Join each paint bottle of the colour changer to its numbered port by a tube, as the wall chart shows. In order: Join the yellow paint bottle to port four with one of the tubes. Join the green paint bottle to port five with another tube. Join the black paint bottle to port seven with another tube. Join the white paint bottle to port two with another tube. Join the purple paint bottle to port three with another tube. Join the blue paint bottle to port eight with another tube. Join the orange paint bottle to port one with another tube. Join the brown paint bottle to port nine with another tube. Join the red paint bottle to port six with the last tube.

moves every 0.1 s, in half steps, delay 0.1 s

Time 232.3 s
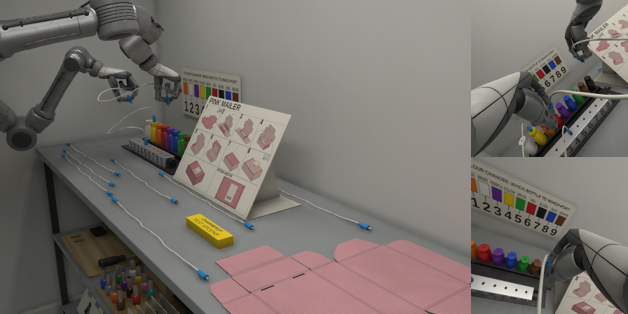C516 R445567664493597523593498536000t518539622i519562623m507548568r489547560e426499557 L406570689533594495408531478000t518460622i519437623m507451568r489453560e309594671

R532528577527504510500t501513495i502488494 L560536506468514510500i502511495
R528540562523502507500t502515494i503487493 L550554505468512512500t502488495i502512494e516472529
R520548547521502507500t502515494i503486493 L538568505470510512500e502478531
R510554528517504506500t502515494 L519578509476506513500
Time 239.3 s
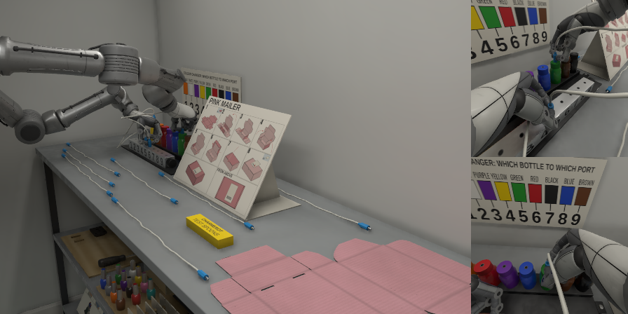C516 R452598680484586548595500532002t518538622i520563623m507548568r489547560e424527566 L419613689510585449401501483000t518461622i519438623m507452571r489455564e312590673

Ri500501500 Lt499508501i499493501m500501504r500501505
Rt499496500i499504499 Lt500503500i500498500m500500502
Rt499495500i499506500m500499505r500498504
Rm500499506r500499505 Lt500499500i500501500
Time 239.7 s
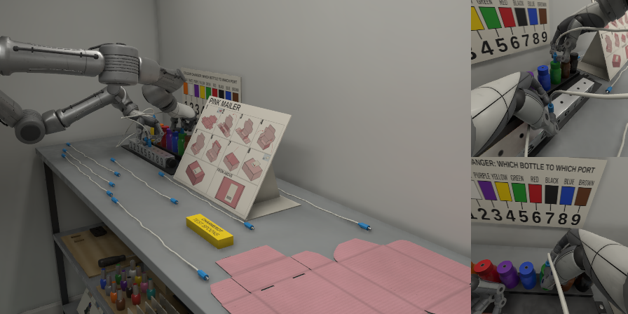C516 R451598680484586548595500532006t517535622i519566623m507548568r489547560e424527566 L419612690510585449401501483012t516469622i518429624m507453580r489457571e312590673

Rm500500506r500499506 L498498498
R499492494m499500506r500499506 L497486506
R502478486m499500506r500499505 L492454525
R505464480m500500502r500498504 L490424543
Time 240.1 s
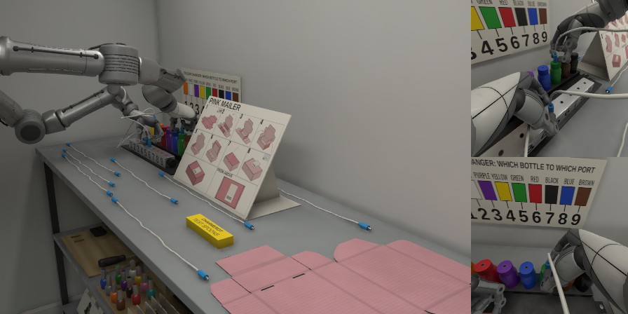C516 R452597680484586548595500532011t517532622i518570623m507547577r489545568e424526564 L418611691510585449401501483011t517469622i518430624m507453580r489457571e313588675

R503456478m500500502 L487410547
R503452480 L488408543
R502444482 L491406537502498498500
R500434486498500498500m500500501 L492404529
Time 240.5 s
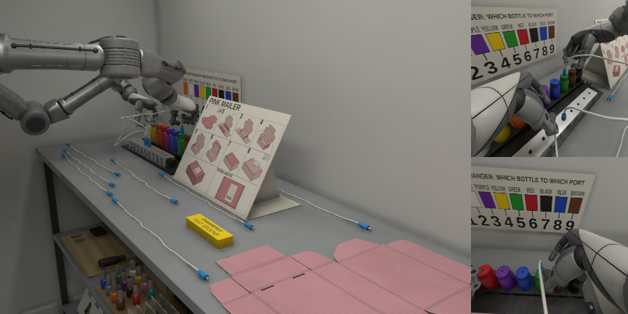C516 R453588676484586548595500532011t517532622i518570623m507547579r489543571e427519559 L416592700510586449401502483011t516469622i518430624m507453580r489457571e315580684

R497424490499498496500 L494400517504498499500
R499412494499498494500 L495398507506496497500e526462520
R497406495499498494500 L496400499506496497500
R497418495499498496500 L498414498504498499500
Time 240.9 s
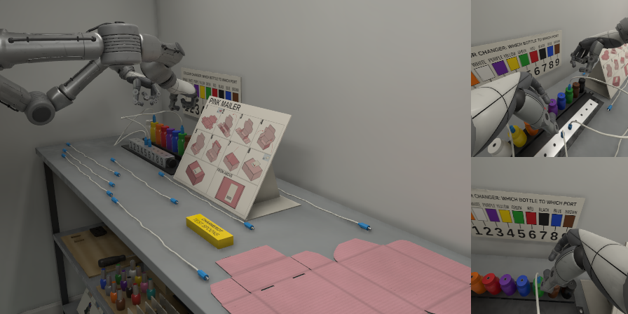C516 R453571675487587547595497532011t517532622i518570623m507547580r489543571e428509556 L416572704513587453402504480011t516469622i518430624m507453580r489457571e318573688

R496454497498498498500 L498452498
L498486498
L500498498500500500500
hold
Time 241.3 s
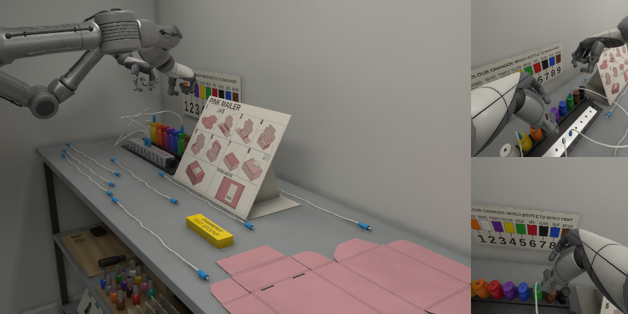C516 R453563674488588547594496533011t517532622i518570623m507547580r489543571e428506556 L416563704514588454402505480011t516469622i518430624m507453580r489457571e320570690

R498502488494500497500 L495504495506498503500
R497512465483498492500 L488514486517494508500
R498520441474494486500 L481522479529490512500
R499520423468492483500 L476520472532490515500
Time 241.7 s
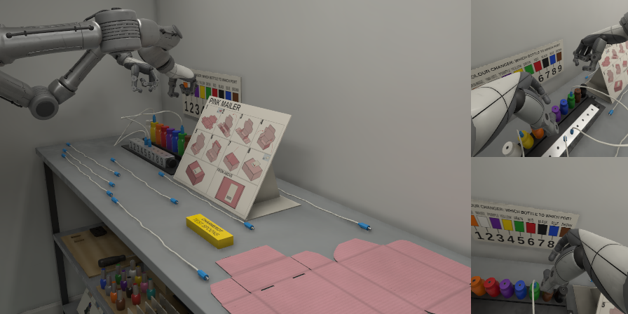C516 R453566670491591539594495535011t517532622i518570623m507547580r489543571e428504554 L414566703512592462403503477011t516469622i518430624m507453580r489457571e318573689

R500514411466494483500 L472514470532490515500
R499510403466494485500 L472508470532490515500
R498506399468494485500 L470508470532490515500
R498504397467494487500e500466458 L468504469530492514500
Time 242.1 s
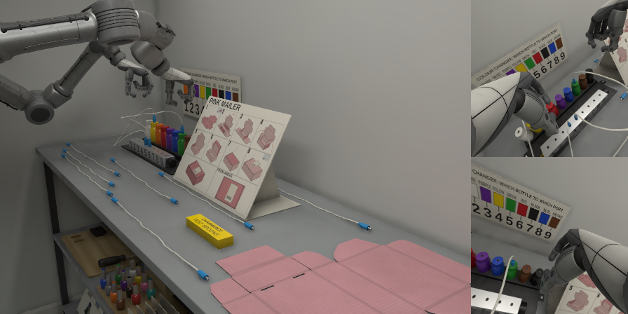C516 R454569650501599517591492541011t517532622i518570623m507547580r489543571e429497544 L408569699504599486405500469011t517469622i518430624m507453580r489457571e315575688

R501502395467494487500e498464457 L468502469528492514500
R500500397469494488500 L470502470528490514500
R500502397469496488500 L470502470528490516500
R498504397469496488500 L470504470528492516500
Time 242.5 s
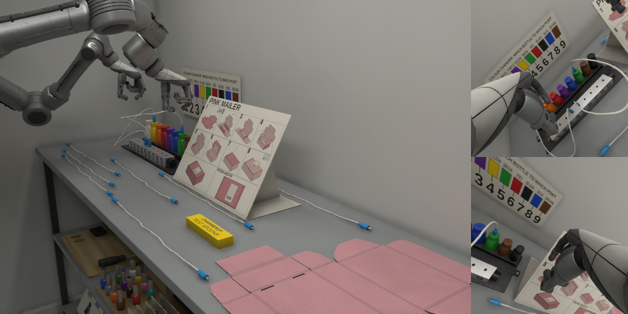C516 R455570628510599496588492546011t517532622i518570623m507547580r489543571e428490534 L402570693495600507407498462011t517469622i518430624m507453580r489457571e315576688

R498508397469494488500 L470506472528492514500
R500512397470494486500 L470512472528492514500e503490508
R500520399469496488500 L472518470526492514500e492456545
R499530403471496488500 L472528470526492514500e485414579
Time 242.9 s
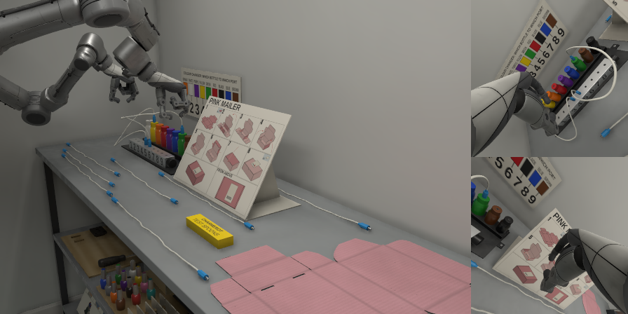C516 R456572605521595477586494551011t517532622i518570623m507547580r489543571e427486524 L395572687484595527410498456011t517469622i518430624m507453580r489457571e314573692

R499542409471496488500 L471544478526490514500e491396580
R498558415473496488500 L472560482522490513500e502410555
R498570425475496488500 L476572483518492513500e511442526
R498584439479496491500 L480582485515494510500e508490499
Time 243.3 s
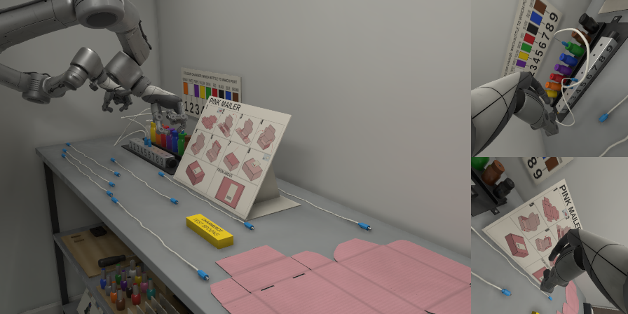C516 R456582586529587460584497555011t517532622i518570623m507547580r489543571e427490520 L389582683474586543413499450011t517469622i518430624m507453580r489457571e314555704

R498594455483496492500 L484592488513494508500e504526484
R497600467487498494500 L487600492511496506500e501542476
R498600473489498494500 L491604493509496505500e500544474
R497600475489498494500 L491602493510496503500e500544472
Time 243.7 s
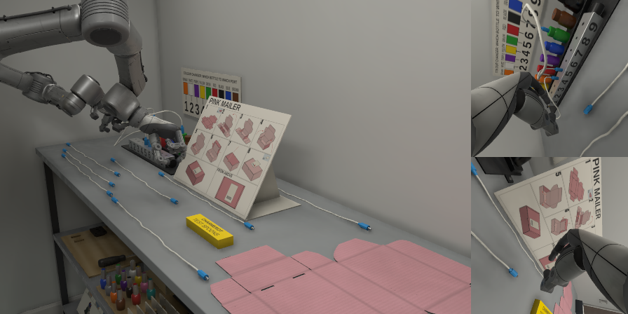C516 R456602576534580451582499557011t517532622i518570623m507547580r489543571e430502525 L386602681467580551416499446011t517469622i518430624m507453580r489457571e314562699

R495586477493498495500 L491586493510498503500e500538474
R496548487496498497500 L495546495e500520486
hold
hold
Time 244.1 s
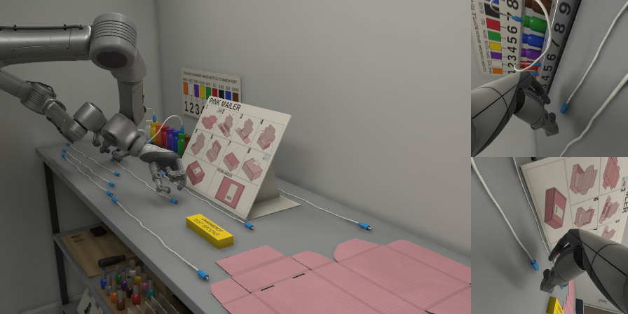C516 R457617572537577447582500558011t517532622i518570623m507547580r489543571e431510528 L385617680464576554416500445011t517469622i518430624m507453580r489457571e314568696

hold
hold
L498498500
R500498502
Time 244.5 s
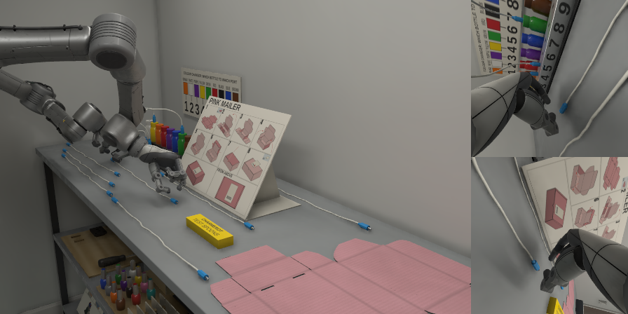C516 R456617572537577448582500558011t517532622i518570623m507547580r489543571e431511528 L385616680465576554416500445011t517469622i518430624m507453580r489457571e314568696

hold
R498496502
hold
hold
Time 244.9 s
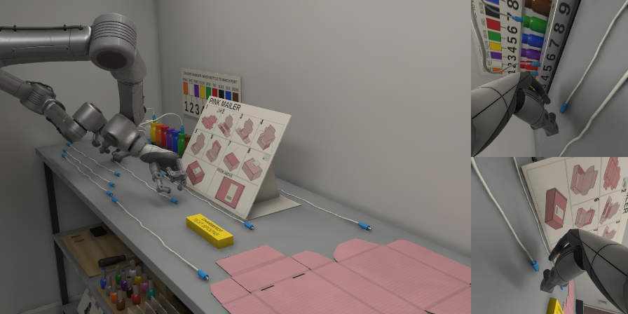C516 R457616573537577448582500558011t517532622i518570623m507547580r489543571e431510529 L385616680465576554416500445011t517469622i518430624m507453580r489457571e314568696

hold
hold
hold
hold
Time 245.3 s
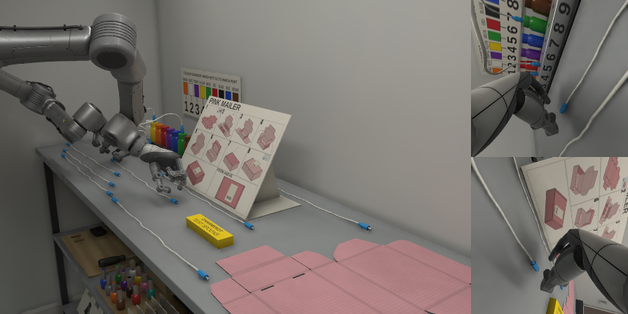C516 R457616573537577448582500558011t517532622i518570623m507547580r489543571e431510529 L385616680465576554416500445011t517469622i518430624m507453580r489457571e314568696

hold
hold
R496508499489500492500 L498508500511500506500
R494516499480498485500 L498518498520500513500
